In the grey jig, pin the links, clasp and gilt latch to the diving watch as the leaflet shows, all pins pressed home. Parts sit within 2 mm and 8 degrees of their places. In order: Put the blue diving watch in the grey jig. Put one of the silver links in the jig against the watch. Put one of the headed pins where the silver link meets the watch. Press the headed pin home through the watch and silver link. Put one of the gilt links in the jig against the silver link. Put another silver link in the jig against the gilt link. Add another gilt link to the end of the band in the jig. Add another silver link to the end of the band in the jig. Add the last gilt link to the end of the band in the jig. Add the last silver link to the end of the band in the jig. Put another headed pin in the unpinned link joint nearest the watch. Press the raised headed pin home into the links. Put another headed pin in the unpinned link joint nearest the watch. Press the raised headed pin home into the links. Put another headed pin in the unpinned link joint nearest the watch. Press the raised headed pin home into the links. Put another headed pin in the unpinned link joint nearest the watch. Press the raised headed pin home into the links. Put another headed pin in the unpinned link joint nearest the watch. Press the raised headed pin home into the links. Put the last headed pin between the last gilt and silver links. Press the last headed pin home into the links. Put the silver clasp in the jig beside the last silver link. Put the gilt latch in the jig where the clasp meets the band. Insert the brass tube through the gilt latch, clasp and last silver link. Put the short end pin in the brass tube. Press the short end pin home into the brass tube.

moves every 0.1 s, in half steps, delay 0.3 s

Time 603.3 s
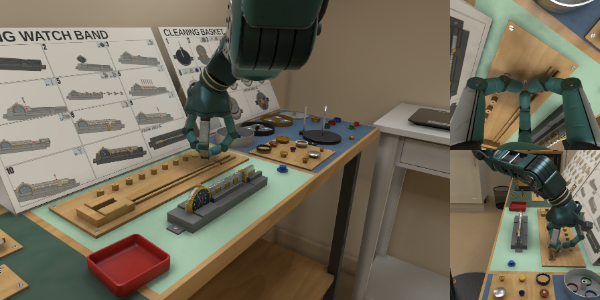C520 R491574426500600500580500440008t500487636i511506636m490506636e510506351

hold
hold
R503502499
R503504499
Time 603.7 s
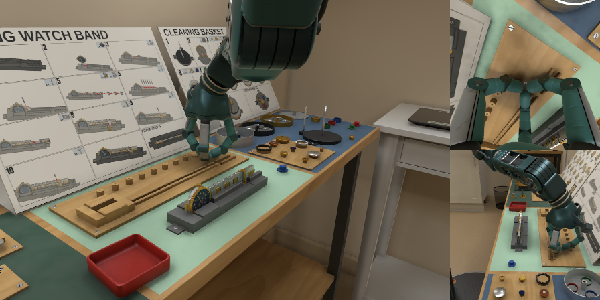C520 R491575427500600500580500440008t500487636i510506636m489506636e510506351

R503504499
R500504500
hold
hold
hold
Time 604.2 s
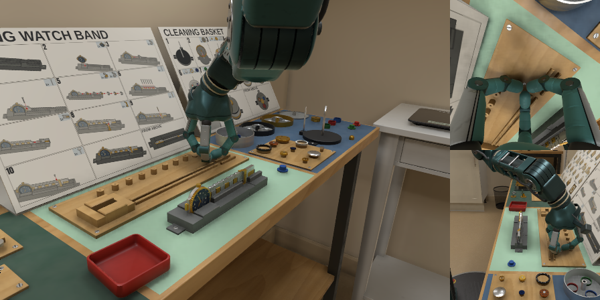C520 R492576426500600500580500440008t500487636i510506636m489506636e510506351

Rt500505500i496498500m504498500
hold
Rt500505500i496498500m504498500
Rt500505500i496498500m504498500
Rt500500499i499499500m501500500
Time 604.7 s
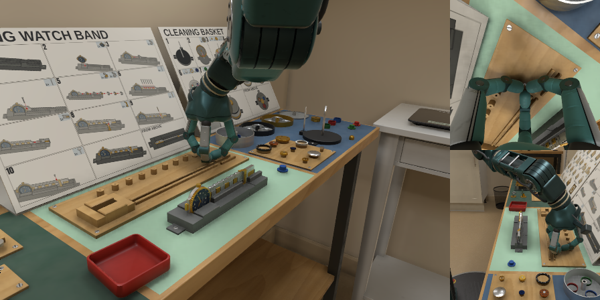C520 R492576426500600500580500440002t500491636i508505637m491505636e510506351

Rt500501498i498499497m502499498
Ri498499497
Rt500503499i497498498m503498498
hold
